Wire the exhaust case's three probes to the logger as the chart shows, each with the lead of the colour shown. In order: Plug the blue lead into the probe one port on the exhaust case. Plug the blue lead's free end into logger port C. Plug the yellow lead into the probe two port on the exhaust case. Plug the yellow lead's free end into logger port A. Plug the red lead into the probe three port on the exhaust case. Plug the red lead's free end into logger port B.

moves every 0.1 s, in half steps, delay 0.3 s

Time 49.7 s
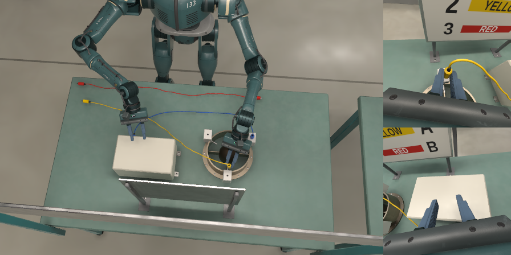C569 R433872381510570430401499485040e375837474 L526876350472563428407502538014e558862460

hold
hold
hold
L500506500
L500514500
L502524499
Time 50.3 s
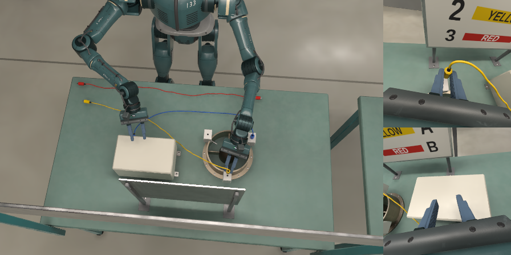C569 R433872381510570430401499485040e375837474 L526877346472560425406501535014e556862459

L502530499499498503500
L502530499
L502526499
L500518500
L500510500
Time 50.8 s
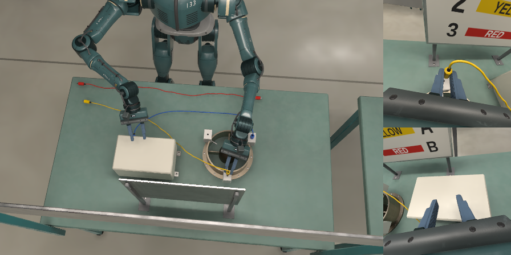C569 R433872381510570430401499485040e375837474 L526882346472559425406500535014e556863460

hold
hold
hold
L498508501
L499518503
L501522502
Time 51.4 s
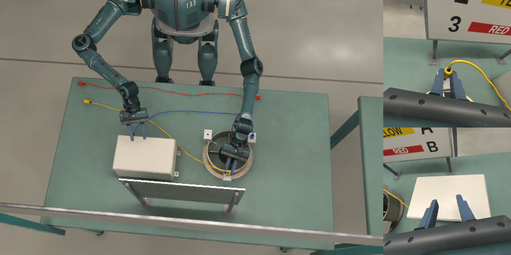C569 R433872381510570430401499485040e375837474 L526885346472559425406500535014e556865461

L500516500
L500512500
L500512500
L500516500
L500518500
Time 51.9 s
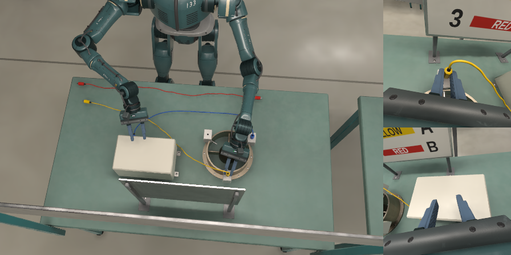C569 R433872381510570430401499485040e375837474 L526889346472559424406500535014e555866461

L500520500
L500522500
L500526500
L500528500
hold
